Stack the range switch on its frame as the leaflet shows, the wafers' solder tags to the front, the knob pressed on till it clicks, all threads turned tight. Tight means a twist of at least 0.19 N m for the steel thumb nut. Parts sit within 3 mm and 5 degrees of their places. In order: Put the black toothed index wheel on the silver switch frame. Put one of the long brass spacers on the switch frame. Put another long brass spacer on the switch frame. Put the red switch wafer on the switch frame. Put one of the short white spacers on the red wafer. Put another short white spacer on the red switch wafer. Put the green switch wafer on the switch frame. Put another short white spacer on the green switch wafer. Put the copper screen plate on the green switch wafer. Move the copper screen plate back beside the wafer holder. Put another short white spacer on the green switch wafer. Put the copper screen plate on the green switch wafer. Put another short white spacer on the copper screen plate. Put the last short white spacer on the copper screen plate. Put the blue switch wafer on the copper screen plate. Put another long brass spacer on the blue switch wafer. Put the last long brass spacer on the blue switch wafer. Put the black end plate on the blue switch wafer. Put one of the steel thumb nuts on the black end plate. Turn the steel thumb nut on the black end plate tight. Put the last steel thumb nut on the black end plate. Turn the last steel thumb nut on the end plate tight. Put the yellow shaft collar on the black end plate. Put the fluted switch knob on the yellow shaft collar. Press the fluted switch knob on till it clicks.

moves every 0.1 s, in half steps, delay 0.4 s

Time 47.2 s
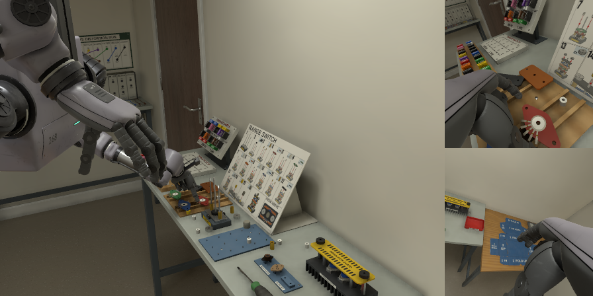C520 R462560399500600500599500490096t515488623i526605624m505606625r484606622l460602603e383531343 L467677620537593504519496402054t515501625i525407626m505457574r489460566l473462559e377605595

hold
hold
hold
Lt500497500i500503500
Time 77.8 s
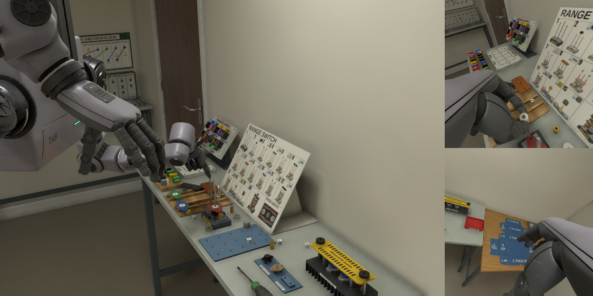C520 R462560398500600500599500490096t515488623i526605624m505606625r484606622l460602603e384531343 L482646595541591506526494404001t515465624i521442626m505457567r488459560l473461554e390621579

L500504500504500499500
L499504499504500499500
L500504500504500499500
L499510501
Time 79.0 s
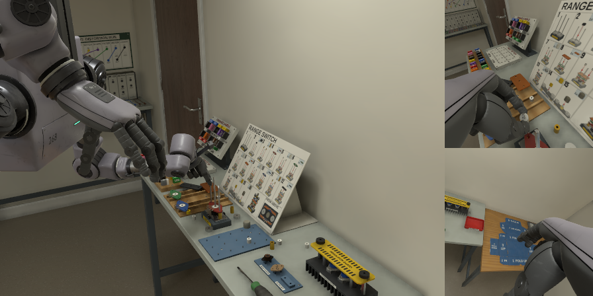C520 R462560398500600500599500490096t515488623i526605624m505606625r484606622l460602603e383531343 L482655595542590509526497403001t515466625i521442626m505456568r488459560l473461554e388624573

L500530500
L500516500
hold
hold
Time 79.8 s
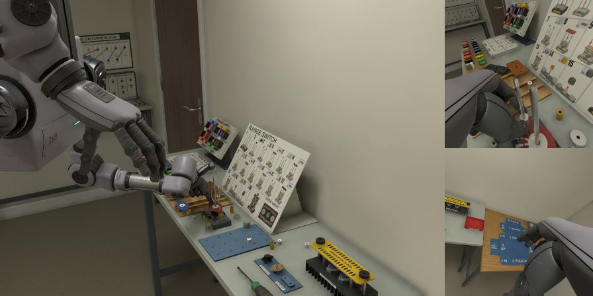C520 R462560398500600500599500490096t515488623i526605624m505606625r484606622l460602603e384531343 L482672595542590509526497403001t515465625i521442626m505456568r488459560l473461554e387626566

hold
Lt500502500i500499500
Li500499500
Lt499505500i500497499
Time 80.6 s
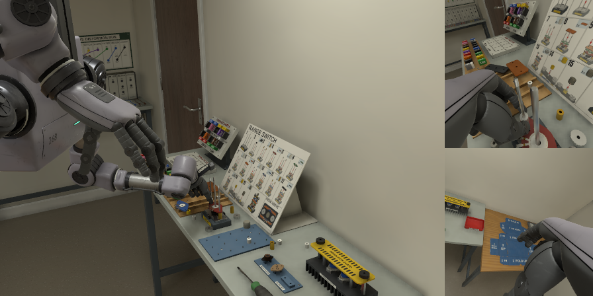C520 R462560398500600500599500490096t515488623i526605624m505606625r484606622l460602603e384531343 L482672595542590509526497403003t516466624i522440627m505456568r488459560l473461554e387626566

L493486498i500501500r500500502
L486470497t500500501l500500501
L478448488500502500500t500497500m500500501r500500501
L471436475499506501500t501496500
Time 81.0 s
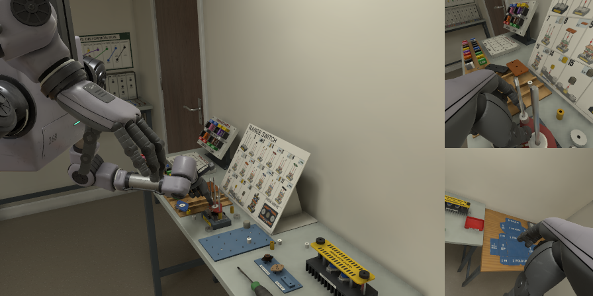C520 R462560398500600500599500490096t515488623i526605624m505606625r484606622l460602603e383531343 L482672595542590509526497403014t515474624i522435626m505457572r489460564l473462558e387626566

L473438454496514504500
L482450437494522505500t500499500i500499500
L502464424491528505500
L522482419491532505500
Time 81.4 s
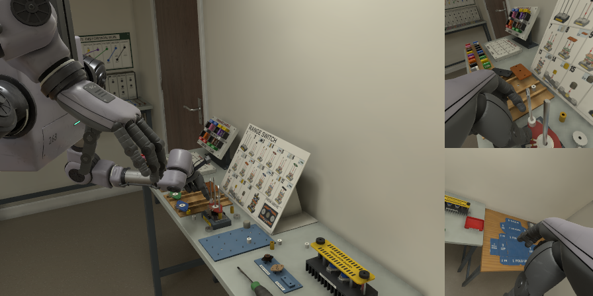C520 R462560398500600500599500490096t515488623i526605624m505606625r484606622l460602603e383531343 L478664593542590508525497403014t515475625i522435625m505457574r489460566l473462559e384625567

L548496422493534504500i500499500
L563506430493534504500
L581514443494532503500
L590518456497528500500
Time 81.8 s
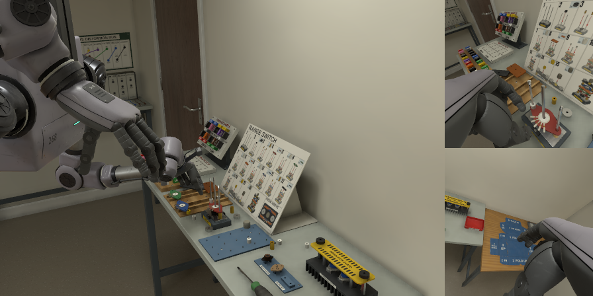C520 R462560398500600500599500490096t515488623i526605624m505606625r484606622l460602603e383531343 L475655581539592499511494401012t515473624i522435625m505457574r489460566l473462559e379626559

L591520469499522499500
L596524473499520499500
L595524479500516497500
L597526480500512497500
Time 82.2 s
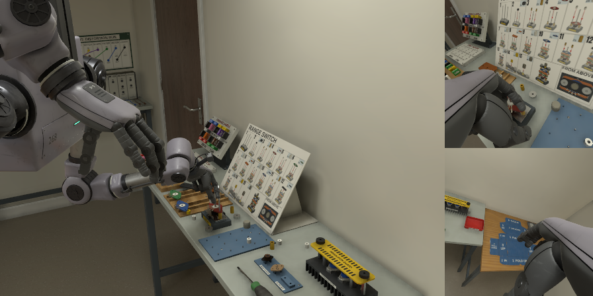C520 R462560398500600500599500490096t515488623i526605624m505606625r484606622l460602603e383531343 L490656565534593484485489402013t515473624i522434625m505457574r489460566l473462559e389631543

L597528480500510497500
L595530482502508496500
L591530480502504496500
L591532477502502496500
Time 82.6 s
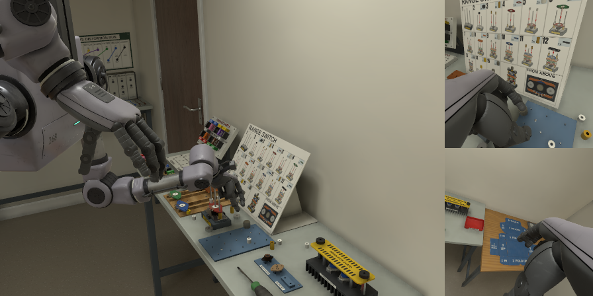C520 R462560398500600500599500490096t515488623i526605624m505606625r484606622l460602603e383531343 L511661559532592480471489405013t515473624i522434625m505457574r489460566l473462559e406633539

L591534472502498496500
L589536469503494494500
L579536464503492494500
L569536462503490494500
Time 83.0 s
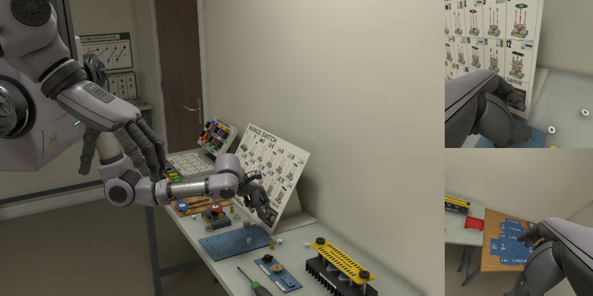C520 R462560398500600500599500490096t515488623i526605624m505606625r484606622l460602603e383531343 L531667554533592478466490406013t515473624i522434625m505457574r489460566l473462559e423631536

L552530468503490497500
L533520477501492499500
L514510489501494499500
L503504497
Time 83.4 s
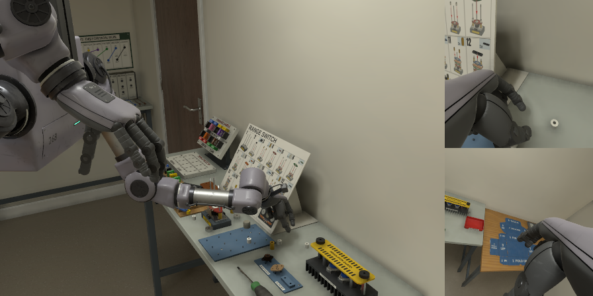C520 R462560398500600500599500490096t515488623i526605624m505606625r484606622l460602603e383531343 L549675547536591481469493405013t515473624i522434625m505457574r489460566l473462559e440625530

hold
hold
hold
hold
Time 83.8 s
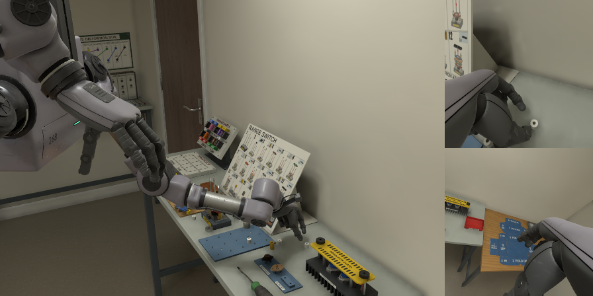C520 R462560398500600500599500490096t515488623i526605624m505606625r484606622l460602603e383531343 L555678543538591485474495404013t515473624i522434625m505457574r489460566l473462559e450619526

L506512497
L511524498
L516528496
L514528495
L513526496
L509520497
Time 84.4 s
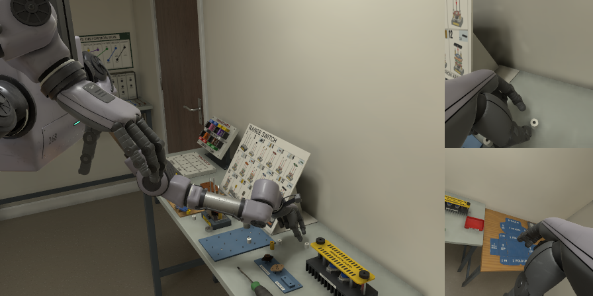C520 R462560398500600500599500490096t515488623i526605624m505606625r484606622l460602603e383531343 L556679543539591485474495403013t515473624i522434625m505457574r489460566l473462559e451618526

L506510500
hold
hold
Lt500498500i500501500
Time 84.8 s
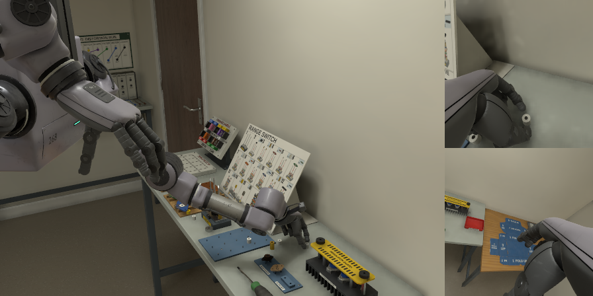C520 R462560398500600500599500490096t515488623i526605624m505606625r484606622l460602603e383531343 L559685541538591485474495403013t515473624i522434625m505457574r489460566l473462559e457614526

Lt500495500i499505500
hold
Lt500495500i499505500
Lt500495500i500505500
Lt500495500i500505500
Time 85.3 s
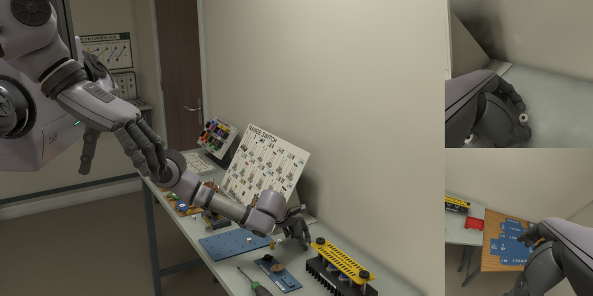C520 R462560398500600500599500490096t515488623i526605624m505606625r484606622l460602603e383531343 L559686541539591485474495404012t515473624i522434625m505457574r489460566l473462559e458613527

Lt500494500i500505500
Lt499493500i499506500
Lt500495498i500504498
Lt500492497i499506497m500500497r500500497l500500498
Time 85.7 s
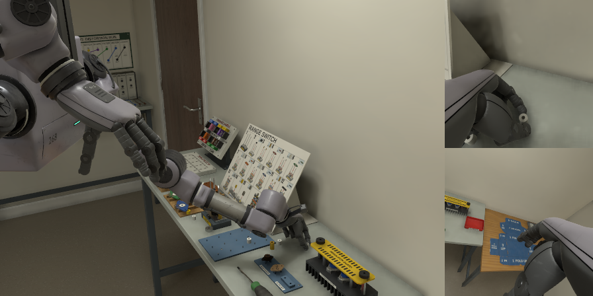C520 R462560398500600500599500490096t515488623i526605624m505606625r484606622l460602603e383531343 L559686541539591485474494404005t515468625i522441626m505457574r489460566l473462559e458613526

hold
Lt500489498i499508498m500500497r500500497l500500497
Lm500500497r500500497
Lt501490498m500500497l500500498
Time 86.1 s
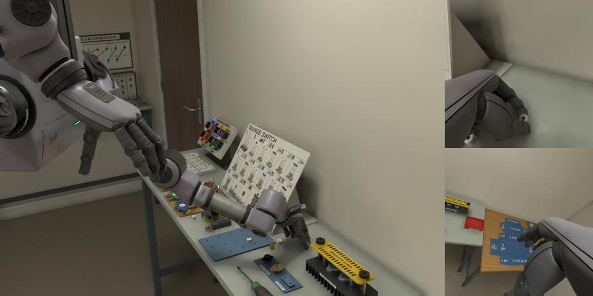C520 R462560398500600500599500490096t515488623i526605624m505606625r484606622l460602603e384531343 L559686541539591484474494404002t515467626i521443627m505457574r489460566l473462559e458613526

hold
L497502500i499509497m500500497r500499498l500499498
L497488500
L499468501
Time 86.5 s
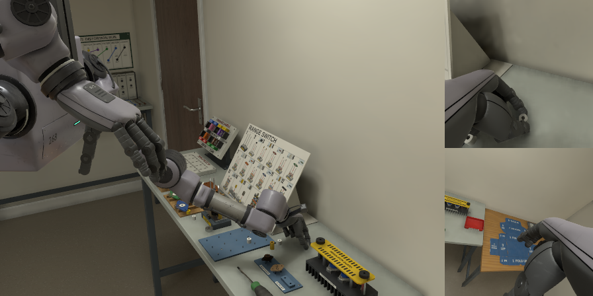C520 R462560398500600500599500490096t515488623i526605624m505606625r484606622l460602603e384531343 L560686541539591484474494404001t514466625i521443626m505457570r489460562l473462556e458613526

L500440500t502492498i499508498
L500426500
L500430500m500500501r500500501
L500450500
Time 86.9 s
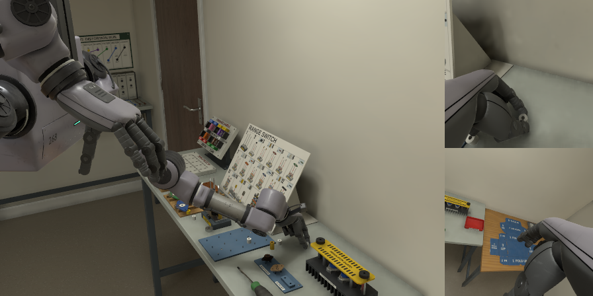C520 R462560398500600500599500490096t515488623i526605624m505606625r484606622l460602603e384531343 L559685541538591485474494403001t514465625i521443626m505457567r488459559l473461554e457614526

L501470499t503492498l500500501
hold
hold
hold
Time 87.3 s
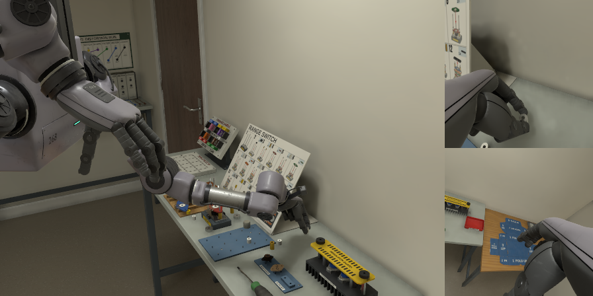C520 R462560398500600500599500490096t515488623i526605624m505606625r484606622l460602603e383531343 L559671542539591485474495404001t514466625i521443627m505457567r488459560l473461554e453617525

R500496500e501498499 L500496500
R500484500e501488499 L500484500e500484500
R500468500e500470500 L500468500e500468500
R500454500e489438505 L500454500e500458500
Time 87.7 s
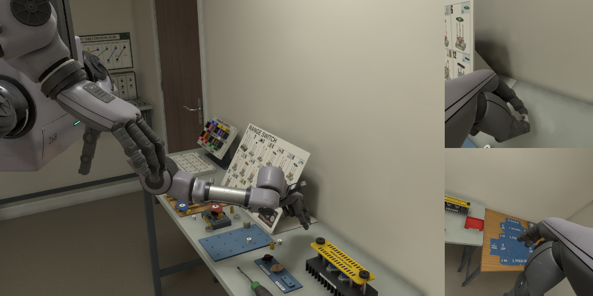C520 R462560398500600500599500490096t515488623i526605624m505606625r484606622l460602603e383531343 L559668541539591485474495403001t515466625i521443627m505457567r488459560l473461555e452617525

R501446501e478412512 L500446500e499458499
R500450500e484428509 L500452500e500458500
R500454500e497450503 L500456500e500458500
R501460501e503464497 L500460500e500458500
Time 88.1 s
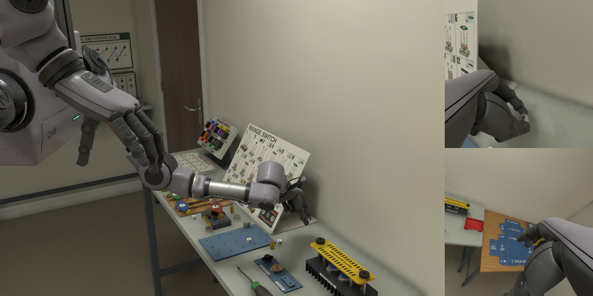C520 R462556398500600500599500490096t515488623i526605624m505606625r484606622l460602603e383527343 L559665541539591485474495403001t515466625i521443627m505457567r488459560l473461555e452614525

R500458500e503462497 L500458500e500456500
R500466500e514484492 L500468500e501458501
R500482500e523512487 L500480500e501466501
hold
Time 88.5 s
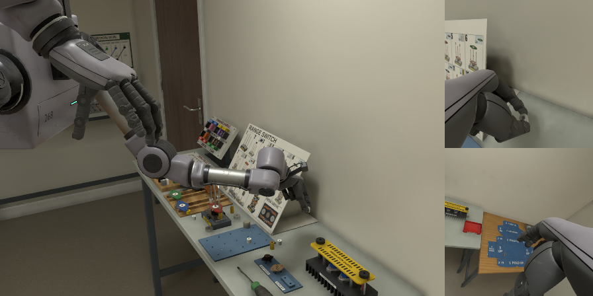C520 R462545398500600500599500490096t515488623i526605624m505606625r484606622l460602603e381513345 L559653542539591485474495403001t515466625i521443627m505457567r488459560l473461555e452605525

hold
R499500499
hold
L500500500
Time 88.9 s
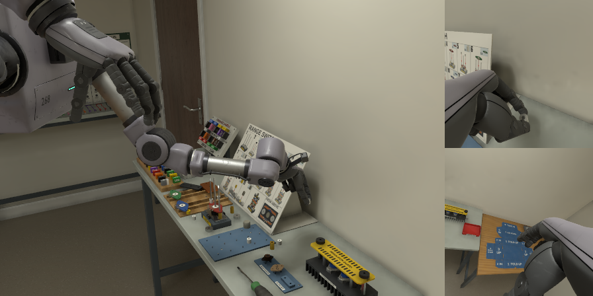C520 R462539399500600500599500490096t515488623i526605624m505606625r484606622l460602603e383509343 L559647541539591485474495403001t515466625i521443627m505457567r488459560l473461555e452596525

L494500508499496501500
L482498522500490503500
L465496541498482504500
L450494558500474506500
L437492567500468506500
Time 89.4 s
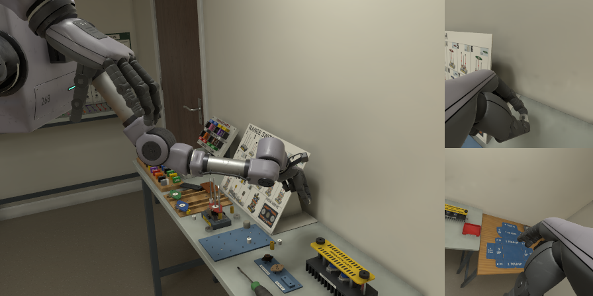C520 R462539398500600500599500490096t515488623i526605624m505606625r484606622l460602603e384510343 L559647541539591485474495403001t515466625i521443627m505457567r488459560l473461555e452596525

L429494567500466506500
L423496561498464504500
L416496557499462501500
L412496547500462500500i499509497
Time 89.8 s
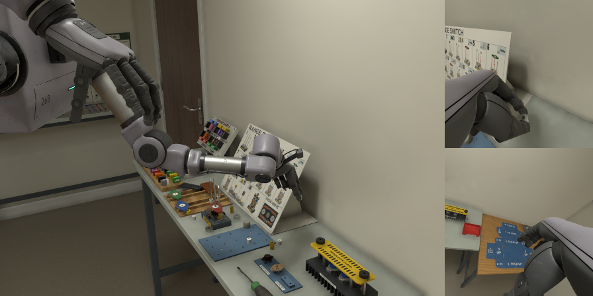C520 R462539398500600500599500490096t515488623i526605624m505606625r484606622l460602603e384510343 L552647550538592489487493401001t515466625i521443627m505457567r488459560l473461555e449598528

L410498541501462499500i499510496l500500499
L411498534503462497500t502491497m500499499r500500499
L407500530504462496500
L406502525504462496500
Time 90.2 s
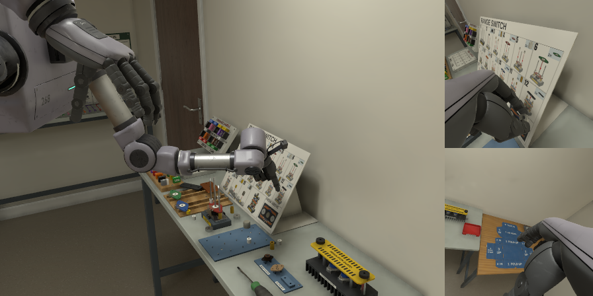C520 R462539399500600500599500490096t515488623i526605624m505606625r484606622l460602603e384510343 L536645563538593497513492401001t515466625i521443627m505457567r488459560l473461555e440604534

L406502525503460497500
L409504523503460500500
L415504520503464500500
L429506515503470500500
